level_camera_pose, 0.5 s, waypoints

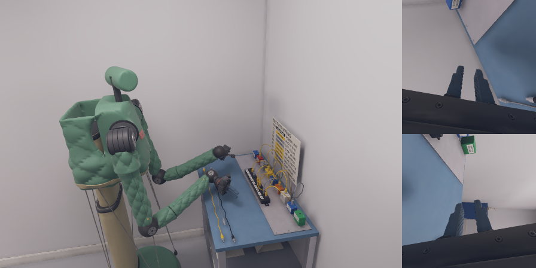R 145 1026 1286, 68 22 -69, 26 -96 -5, 21. L 134 986 1738, 33 51 80, -56 78 -27, 21. Base. Camera 1135, -3 42 91, 100 7 0
R536757572568522431526404495021 L534746685533551580444578473021 B500500500

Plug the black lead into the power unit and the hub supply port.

R531758551544532416569428509021 L520752682521551584423561482021
